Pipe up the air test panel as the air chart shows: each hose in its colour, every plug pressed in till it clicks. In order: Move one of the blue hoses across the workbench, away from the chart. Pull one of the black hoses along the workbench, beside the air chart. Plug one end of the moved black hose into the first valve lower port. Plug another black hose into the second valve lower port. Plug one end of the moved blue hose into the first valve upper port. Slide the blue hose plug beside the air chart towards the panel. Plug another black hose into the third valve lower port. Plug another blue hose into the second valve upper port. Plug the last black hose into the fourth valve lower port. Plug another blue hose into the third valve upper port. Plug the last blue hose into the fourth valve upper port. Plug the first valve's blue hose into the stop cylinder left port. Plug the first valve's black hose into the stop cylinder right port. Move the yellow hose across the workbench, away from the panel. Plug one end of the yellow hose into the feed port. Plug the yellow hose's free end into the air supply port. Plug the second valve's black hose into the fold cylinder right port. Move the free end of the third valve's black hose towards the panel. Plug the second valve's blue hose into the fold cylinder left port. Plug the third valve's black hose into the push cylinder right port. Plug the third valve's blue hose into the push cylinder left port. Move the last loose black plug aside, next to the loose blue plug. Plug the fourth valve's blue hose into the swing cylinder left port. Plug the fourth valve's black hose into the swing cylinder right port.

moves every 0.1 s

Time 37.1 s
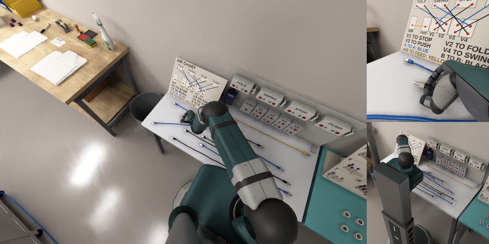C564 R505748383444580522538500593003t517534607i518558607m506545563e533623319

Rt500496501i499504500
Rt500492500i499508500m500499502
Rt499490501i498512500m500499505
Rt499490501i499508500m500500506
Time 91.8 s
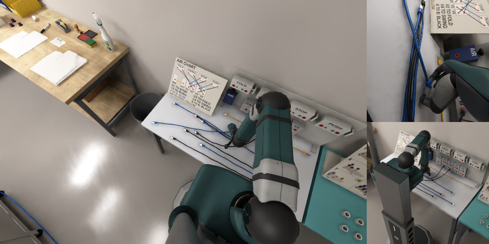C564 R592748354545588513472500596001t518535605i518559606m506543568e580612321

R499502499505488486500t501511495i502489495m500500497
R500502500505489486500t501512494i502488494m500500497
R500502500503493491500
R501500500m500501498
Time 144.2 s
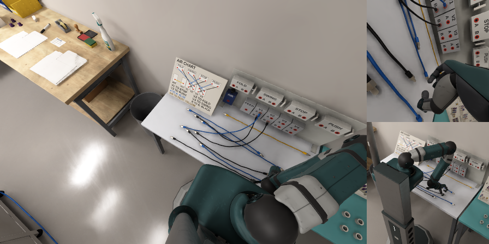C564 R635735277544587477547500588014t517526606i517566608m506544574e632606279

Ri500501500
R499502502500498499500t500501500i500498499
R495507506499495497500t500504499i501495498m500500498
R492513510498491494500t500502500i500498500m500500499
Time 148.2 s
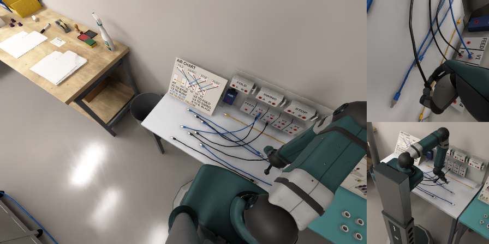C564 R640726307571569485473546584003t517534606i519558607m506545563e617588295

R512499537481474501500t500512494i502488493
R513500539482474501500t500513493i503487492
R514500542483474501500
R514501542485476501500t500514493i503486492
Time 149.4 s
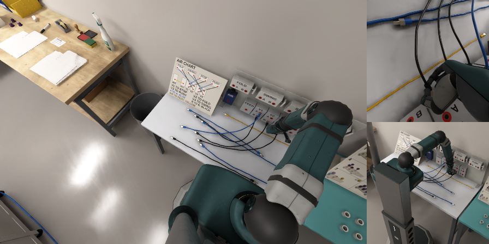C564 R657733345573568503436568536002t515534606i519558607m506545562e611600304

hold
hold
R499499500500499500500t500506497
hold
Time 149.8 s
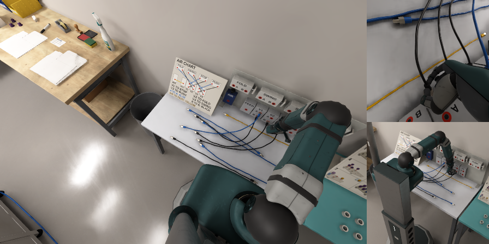C564 R657734346573568504436568535003t515534606i520558607m506546562e611601304

R500500500500500500500
R501500501501501500500
R501500503502501499500
R502500504502501499500
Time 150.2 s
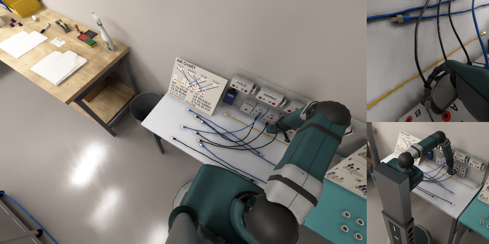C564 R658734347574567504436568537003t515534606i520558607m506546562e611601304

R502501503502501499500
R502500503502502499500
R501500503502502499500
R502500504502501499500
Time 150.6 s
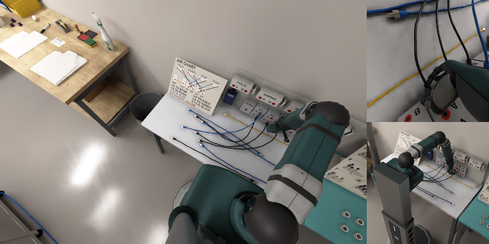C564 R658734348575566504438567541003t515534606i520558607m506546562e611601304

R502500505
R503500505
R503500505
R503500504
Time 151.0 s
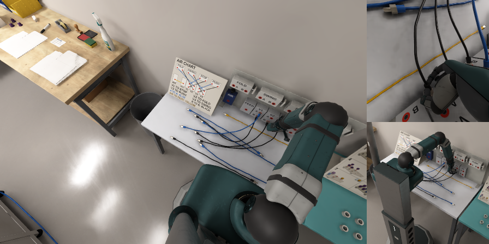C564 R660734350575566505439567541003t516534606i520558607m506546562e611603305

R503500505t500507497i500492495
R503500505t500509496i500491494
R503500506t500511495i501489493
Rt501512494i503487492
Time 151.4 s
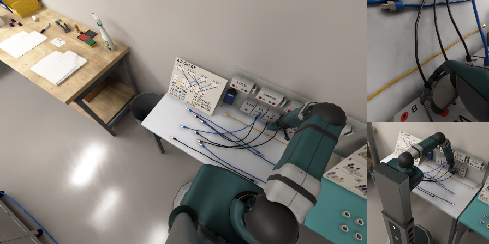C564 R660734352575566504438567541003t516534606i518558607m506546562e611604305

Rt501514493i503486491
R502499503
hold
hold
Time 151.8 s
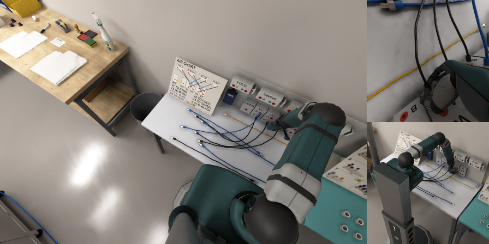C564 R660734352575566505438567541003t516534606i519557607m506546562e611604305

R504498504
R505497505
R506496506
R507496507
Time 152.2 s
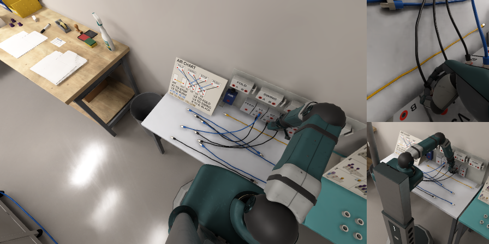C564 R661734352575566504438567541003t516534606i519558607m506546562e611604305

R507496508
R507497509t499514493
R508497510
R507497509
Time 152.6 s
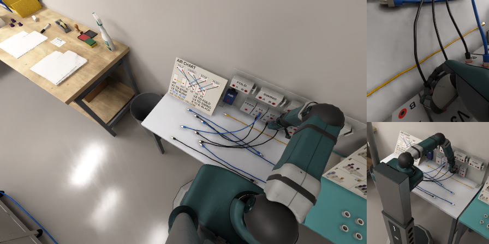C564 R662734353575566504438567540002t517534606i519558607m506546562e611605305

R507497508t503515493i502487493
hold
R506496508
hold
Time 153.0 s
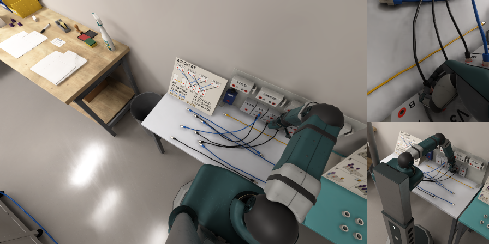C564 R662734354575566504438567540002t520536605i518559608m506546562e611605305

R505497506
R504498505
R502499503
R501499501
R500500500500500500500t499511494i502488492
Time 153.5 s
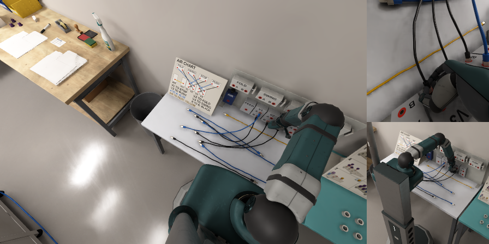C564 R662734354575566505438567541002t520536606i518559608m506546562e611605305

R500500500t500505498i501494497
R500500500t500499500i500501500
Rt501497501i500503500
Rt501495501i500505500
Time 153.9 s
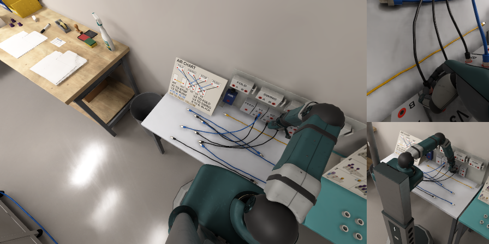C564 R662734353575566505438567540004t520534606i518560609m506546562e611605305

Rt499493501i499508499m500499504
Rt498493501i499505499m500499506
Rt498498500m500500506
Rm500500506
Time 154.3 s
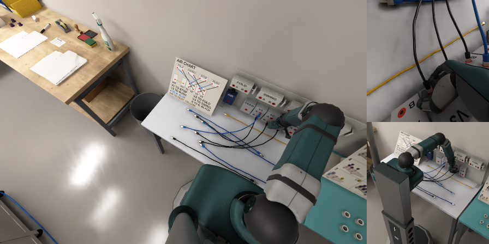C564 R662734353575566505438567540014t518526607i517567607m506545568e611605305

R498499498t499501499m500499505
R496497495m500499504
R492491491
R488486486
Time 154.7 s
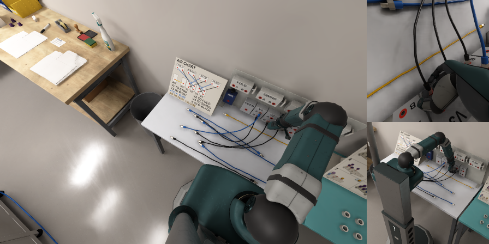C564 R660732351575566505438567541013t517527606i517567607m506544573e610602304

R485480481501501500500m500500501
R485476478502504500500
R490480474504510501500
R496489470507517502500
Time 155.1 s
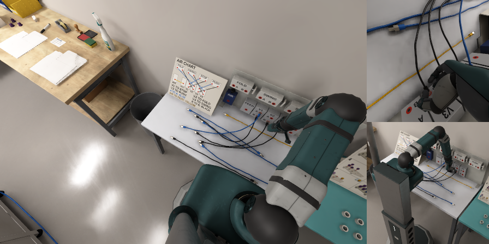C564 R654723342575566502441566547013t517527606i517567607m506544574e610588302

R501498466511523502500
R504503465513527502500
R505505465514527502500
R506505467514526502500
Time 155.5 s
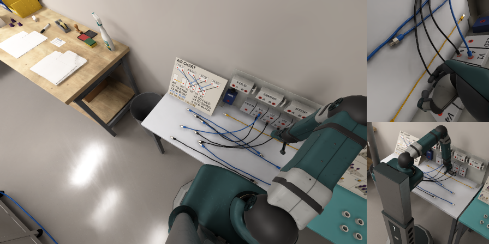C564 R655724328571569487462553576013t517527606i517567607m506544574e614586297

R506506466514526503500
R506506465515527503500
R506506464516527502500
R506507463516527502500
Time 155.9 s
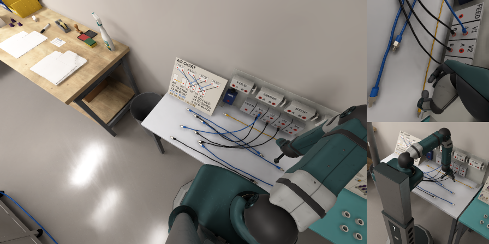C564 R657726313561576477495533594013t517527606i517567607m506544574e620587291

R506510461516527502500
R506512459516527502500
R506513460515525501500
R505512463514522501500
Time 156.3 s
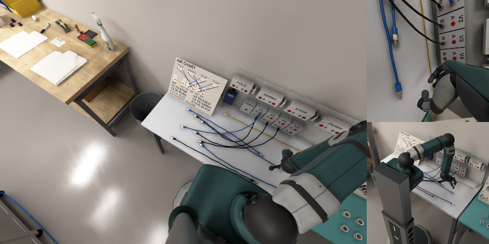C564 R658731297549584474531511594013t517527606i517567607m506544574e628594283

R504510471511517500500
R503507479508512500500
R502504488504506500500
R501501495501502500500
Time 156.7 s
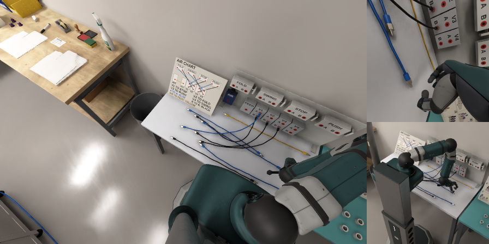C564 R659735288543587476549500587013t517527606i517567607m506544574e632599278

R501500499
hold
R500501500t500501500i500498500
R497505502500499500500t500502500
R493510506500498500500t500501500
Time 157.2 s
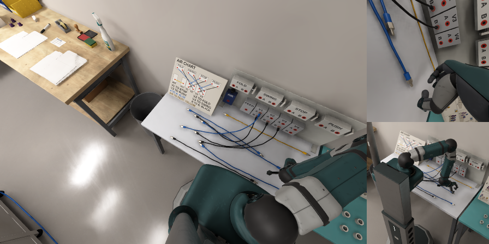C564 R659735288543587476549500587012t517528606i517566608m506544574e632600278

R488517510500496500500t500502500
R485521512500495500500t500501500
R488522509t500500501
R493520505500498500500t500499500
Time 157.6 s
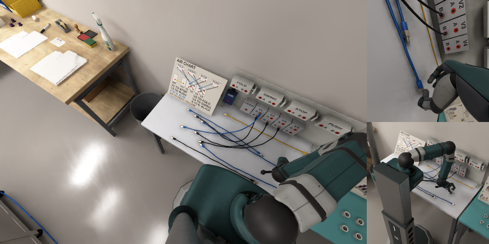C564 R654743292545587478544500590010t517529606i517565608m506544574e631608282

R497516503
R499511502
R500506501
hold
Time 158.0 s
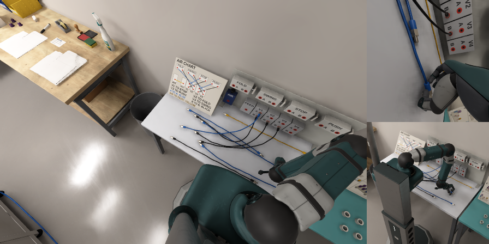C564 R654748293545587479543500590011t517529606i518565607m506544574e630613283

Rt500505500i500496501
hold
hold
R498502498i501496501
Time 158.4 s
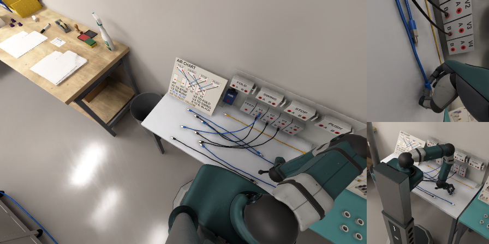C564 R654748293545587479543499590005t517533606i518562607m506544574e630613283

Rt501497501i500500501
R499502498t501501499i501497499m500500499
Rt501508496i501492496m500500497
Rt502513493i502487493
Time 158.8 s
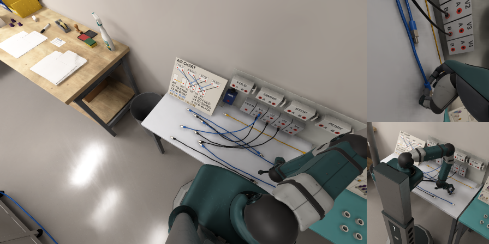C564 R654748293545587479543500590004t517533605i518560606m506544573e630613283

Rm500500497
Rt502513494i502488495m500500497
R500501499499499498500m500500497
R500501500498496495500m500500497
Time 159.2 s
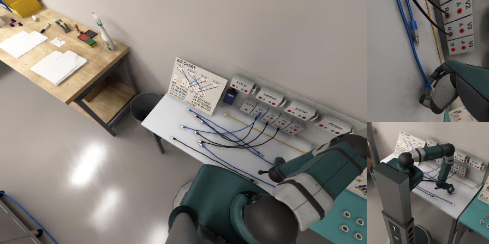C564 R654748293546586479542500591002t517534605i518559606m506544569e630613283

R500502500497493492500m500500497
R500503499496492490500
R500502499496493491500m500500497
hold
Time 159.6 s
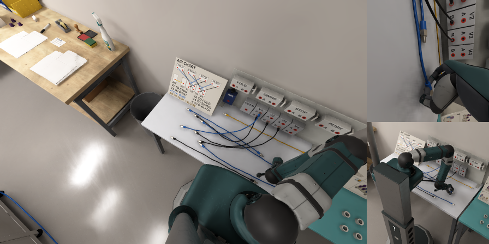C564 R654748293557580480534499594002t517535605i518559606m506544566e630617283

R500499500499498498500
R500494501m500501498
R499486503
R497476505500498500500t500507497i501493497
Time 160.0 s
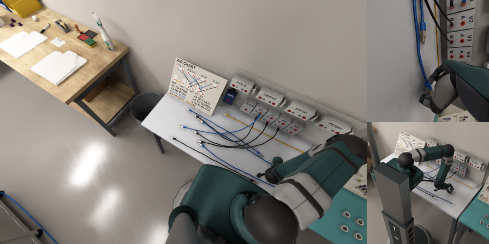C564 R653745294560578481531500595002t518535605i518559607m506544563e629614284

R496469509498496500500t500504498i501496498m500501499
R495468514494493502500
R493472520490489504500t501505497i501495498
R490478527485484506500
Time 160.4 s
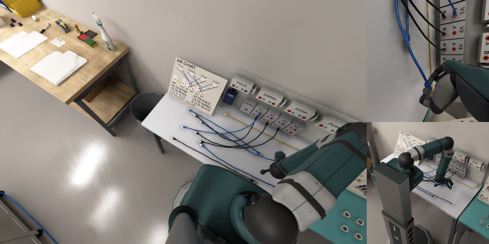C564 R652734298560578481524506597003t518534606i519559607m506545562e626599288

R488482531481480507500t501506497i501494498m500500501
R487484532480477505500t500508496i501493497
R486486533482475503500t500510495i501491496
R485488533483474502500t501511494i502490495
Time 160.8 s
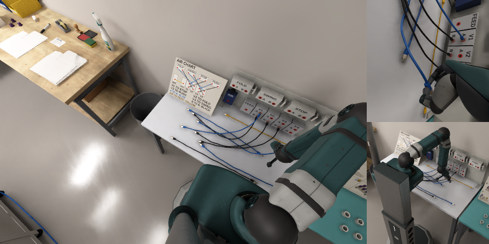C564 R647726310561577479493532594003t518534606i518558607m506545563e617585294

R485489534484473500500t501512493i502489494
R484489535485471499500t501513493
R483488538485470499500t502514493i503487493
R483487540486471499500
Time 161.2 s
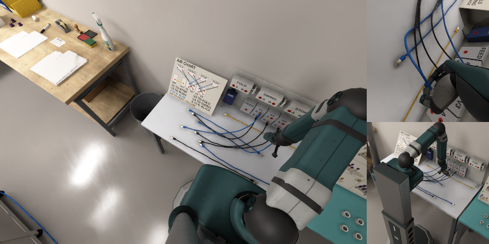C564 R640720327569572490454555570002t517535605i518558607m506545563e607579300

R484488539488473499500
R487491538490476500500
R493496536492482500500
R502503532495489500500
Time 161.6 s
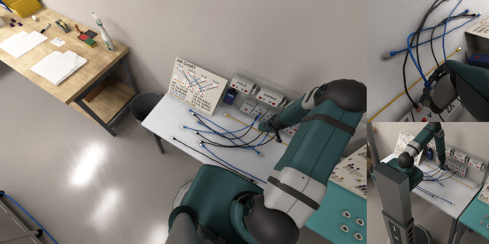C564 R636717343571570503435564541002t518535606i518558607m506545563e600579305

R509509528498495500500
R512512525
R512512520t501513494i502488494
R508509514t501514493i503487493
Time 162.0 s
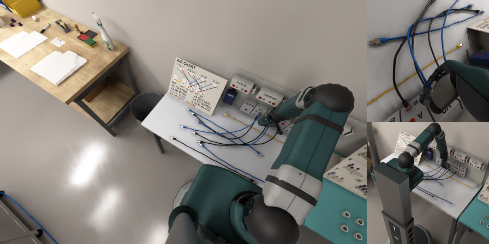C564 R640721354571570505433565537002t518535606i518558607m506545563e601587308

R505505509i503488493
Rt501509496i502491496m500500499
Rt500506497i500494497
hold
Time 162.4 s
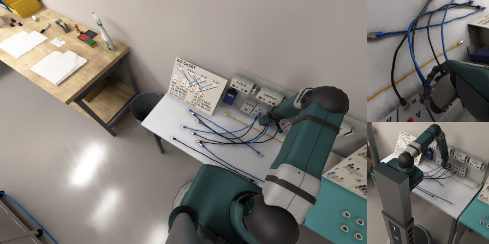C564 R642722356571570505433565537002t517535606i520558607m506545562e601590309

hold
hold
hold
R501500501
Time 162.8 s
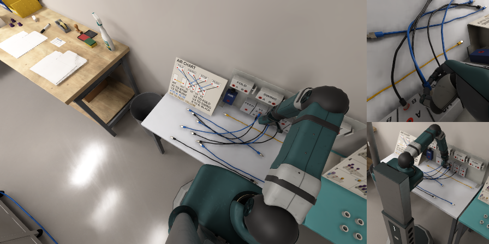C564 R642722356571570505433565537003t517534606i518558607m506545562e601590309

R502500502501500500500
R502500503501501500500
R502500504502501500500
R502500504502501499500
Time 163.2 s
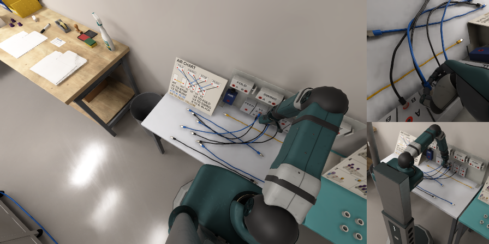C564 R642722357571570505434564539003t517534606i518558607m506545562e601590309

R502500504
R502500504
R503500505
R503500505
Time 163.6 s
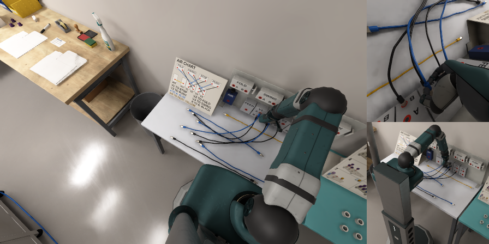C564 R643723359572570506434564540003t517534606i518558607m506545562e601591309

R503500504
R503500504
R503499505
R503499506t501508496i501492496m500500501
